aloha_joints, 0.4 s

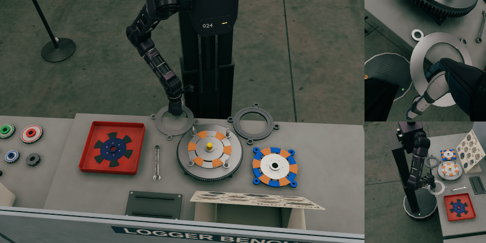R joints -35 29 -25 103 4 -54 52, 106 -167 840, -49 18 -85, 82 -23 -53, 45, tips 14 -21 99, 17 37 100, 4 37 95, -10 40 98, -18 32 46. Torso joints 931. Base. Camera 1127 -199 2170, -58 2 -81, 13 99 -7
[-0.606, 0.500, -0.441, 1.790, 0.073, -0.951, 0.904, 0.56, 0.014, -0.021, 0.099, 0.017, 0.037, 0.100, 0.004, 0.037, 0.095, -0.010, 0.040, 0.098, -0.018, 0.032, 0.046, 0.931, 0.000, 0.000, 0.000]

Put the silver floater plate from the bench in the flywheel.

[-0.582, 0.528, -0.461, 1.813, 0.149, -1.018, 0.897, 0.55, 0.014, -0.021, 0.099, 0.017, 0.036, 0.099, 0.004, 0.036, 0.094, -0.010, 0.040, 0.098, -0.018, 0.032, 0.046, 0.931, 0.000, 0.000, 0.000]
